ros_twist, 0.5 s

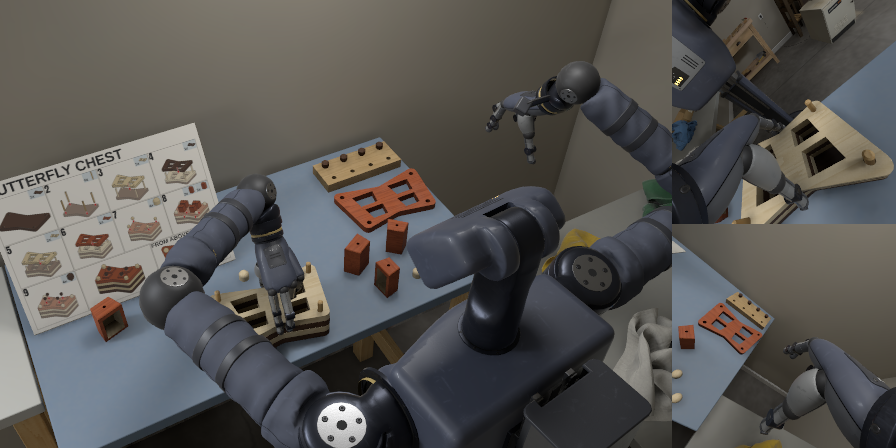R 421 -449 251, 0 0 -100, 100 -10 0, 96, tips 15 -13 123, 24 106 124, 7 106 125, -10 40 66, -22 39 59. L 473 85 64, 0 0 -100, 98 -20 0, 96, tips 15 13 123, 24 -103 125, 7 -103 126, -10 -43 56, -22 -41 51. Base. Camera -297 500 1147, 57 -42 -71, -58 -81 1

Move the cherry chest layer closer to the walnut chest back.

right_twist: {linear: {x: 0.000, y: 0.000, z: 0.000}, angular: {x: 0.00, y: 0.00, z: 0.00}}
right_gripper: {position: 0.096}
right_thumb: {thumb_x: 0.000, thumb_y: 0.000, thumb_z: 0.000}
right_index: {index_x: 0.000, index_y: 0.000, index_z: 0.000}
right_middle: {middle_x: 0.000, middle_y: 0.000, middle_z: 0.000}
right_ring: {ring_x: 0.000, ring_y: 0.000, ring_z: 0.000}
right_little: {little_x: 0.000, little_y: 0.000, little_z: 0.000}
left_twist: {linear: {x: 0.000, y: 0.000, z: 0.049}, angular: {x: 0.00, y: 0.00, z: 0.00}}
left_gripper: {position: 0.096}
left_thumb: {thumb_x: 0.000, thumb_y: -0.002, thumb_z: 0.002}
left_index: {index_x: 0.000, index_y: -0.005, index_z: 0.000}
left_middle: {middle_x: 0.000, middle_y: -0.004, middle_z: 0.000}
left_ring: {ring_x: 0.000, ring_y: 0.005, ring_z: 0.018}
left_little: {little_x: -0.001, little_y: 0.002, little_z: 0.010}
cmd_vel: {linear: {x: 0.000, y: 0.000}, angular: {z: 0.000}}
